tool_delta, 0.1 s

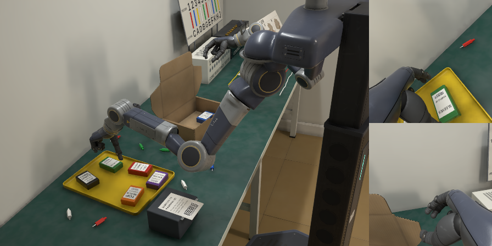R 82 620 1672, -63 65 -42, -67 -18 72, 32, tips 15 23 125, 24 70 126, 6 70 125, -10 40 66, -22 39 59. L -322 786 1182, 0 100 0, 83 0 -56, 96, tips 15 12 123, 24 -105 124, 6 -106 126, -10 -40 66, -21 -40 59. Base. Camera 858, -3 50 87, 100 5 0

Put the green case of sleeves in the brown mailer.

R500500500500500500501t500500500i500500500m500500500r500500500l500500499 L500500518500500500491t500491501i500509501m500504499r500500500l500500500 B500500500
